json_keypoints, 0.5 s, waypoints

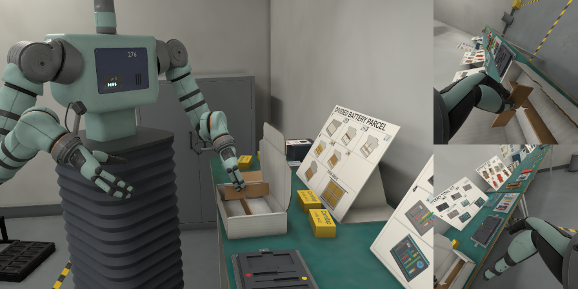R 411 -251 225, 27 84 -47, 81 -46 -36, 81, tips 13 -10 103, 18 89 104, 3 90 105. L 440 98 95, 24 24 -94, -77 63 -3, 0, tips 13 -32 105, 17 -44 106, 4 -45 105. Base. Camera 1018 -649 463, -64 73 -25, 76 65 -4
{"right": {"points": [378.1, -351.2, 281.8, 370.0, -227.1, 243.5, 451.2, -273.9, 207.0], "thumb": [12.6, -10.3, 103.3], "index": [17.8, 89.0, 104.3], "middle": [3.4, 89.6, 105.3]}, "left": {"points": [410.8, 68.1, 207.9, 431.8, 103.8, 94.8, 447.3, 91.2, 95.5], "thumb": [12.6, -32.4, 104.6], "index": [17.5, -43.9, 105.7], "middle": [3.6, -45.1, 105.2]}, "base": [0.0, 0.0, 0.000]}

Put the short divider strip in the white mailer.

{"right": {"points": [377.6, -350.7, 282.3, 369.6, -226.7, 243.9, 450.9, -273.4, 207.6]}, "left": {"points": [408.4, 72.0, 171.0, 430.9, 104.5, 57.2, 446.3, 91.3, 58.3], "thumb": [13.8, -44.1, 100.7], "index": [16.8, -36.1, 102.7], "middle": [3.2, -40.9, 103.5]}, "base": [0.0, -0.2, 0.000]}
